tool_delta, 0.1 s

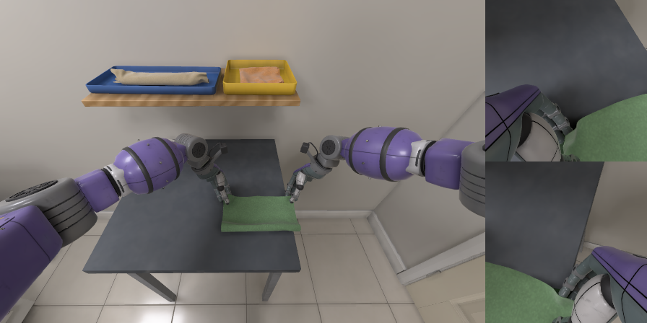R 163 531 365, -42 71 -56, -1 62 79, 26, tips 15 26 124, 21 68 125, 4 67 125, -13 67 122. L -51 527 358, 38 73 -57, 0 -62 -79, 24, tips 15 -27 124, 21 -66 126, 4 -66 125, -12 -66 122. Base. Head 0 45. Camera 561, 0 70 71, 100 0 0

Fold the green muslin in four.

R500501499500500500501t500499500i500500500m500500500r500500499 L500500499500500500499t500500500i500500500m500500500r500500500 B500500500
